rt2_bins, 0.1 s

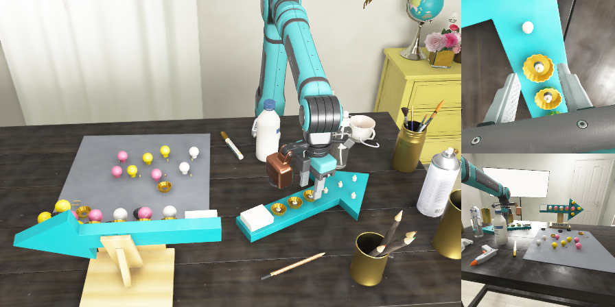R 652 268 60, 0 0 -100, 68 73 0, 46. Camera 1551 369 834, -75 -27 -60, -33 94 0

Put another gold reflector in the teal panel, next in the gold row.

0 135 112 132 128 128 128 149
